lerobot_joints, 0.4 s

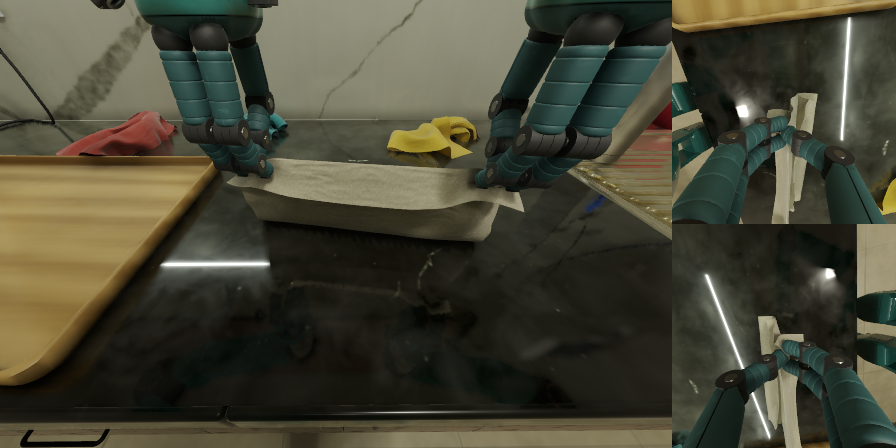R joints 88 60 -76 123 92 -84 -90, 360 -138 961, 1 0 -100, -99 15 -1, 0, tips 0 -4 145, 12 6 147, -12 5 146. L joints 91 48 -77 112 -88 84 73, 386 77 957, 0 -1 -100, 99 -16 0, 0, tips 0 5 145, 12 -4 147, -12 -4 147. Torso joints 488. Base. Head 0 42. Camera 192 0 1052, 74 0 -67, 0 -100 0
{"right_j1.pos": 88.1, "right_j2.pos": 59.8, "right_j3.pos": -75.5, "right_j4.pos": 122.6, "right_j5.pos": 92.0, "right_j6.pos": -83.9, "right_j7.pos": -89.9, "right_grip.pos": 0, "right_thumb_x.pos": 0.0, "right_thumb_y.pos": -4.2, "right_thumb_z.pos": 145.4, "right_index_x.pos": 11.5, "right_index_y.pos": 5.9, "right_index_z.pos": 146.6, "right_middle_x.pos": -11.5, "right_middle_y.pos": 5.3, "right_middle_z.pos": 146.1, "left_j1.pos": 91.5, "left_j2.pos": 48.3, "left_j3.pos": -77.4, "left_j4.pos": 111.9, "left_j5.pos": -87.6, "left_j6.pos": 83.5, "left_j7.pos": 73.1, "left_grip.pos": 0, "left_thumb_x.pos": 0.0, "left_thumb_y.pos": 5.3, "left_thumb_z.pos": 144.8, "left_index_x.pos": 11.5, "left_index_y.pos": -3.8, "left_index_z.pos": 146.5, "left_middle_x.pos": -11.5, "left_middle_y.pos": -3.9, "left_middle_z.pos": 146.6, "t1.pos": 487.8, "forward.pos": 0.0, "left.pos": 0.0, "turn_left.pos": 0.0, "pan.pos": 0.0, "tilt.pos": 42.1}

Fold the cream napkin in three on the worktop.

{"right_j1.pos": 93.8, "right_j2.pos": 57.3, "right_j3.pos": -71.8, "right_j4.pos": 111.2, "right_j5.pos": 98.9, "right_j6.pos": -89.7, "right_j7.pos": -99.6, "right_grip.pos": 0, "right_thumb_x.pos": 0.0, "right_thumb_y.pos": 17.6, "right_thumb_z.pos": 132.7, "right_index_x.pos": 11.5, "right_index_y.pos": -11.7, "right_index_z.pos": 138.2, "right_middle_x.pos": -11.5, "right_middle_y.pos": -10.3, "right_middle_z.pos": 138.4, "left_j1.pos": 96.0, "left_j2.pos": 50.0, "left_j3.pos": -73.8, "left_j4.pos": 104.3, "left_j5.pos": -81.3, "left_j6.pos": 88.6, "left_j7.pos": 68.0, "left_grip.pos": 0, "left_thumb_x.pos": 0.0, "left_thumb_y.pos": -15.0, "left_thumb_z.pos": 132.8, "left_index_x.pos": 11.5, "left_index_y.pos": 13.3, "left_index_z.pos": 137.1, "left_middle_x.pos": -11.5, "left_middle_y.pos": 13.6, "left_middle_z.pos": 137.3, "t1.pos": 487.8, "forward.pos": 0.0, "left.pos": 0.1, "turn_left.pos": 0.0, "pan.pos": 0.0, "tilt.pos": 42.0}
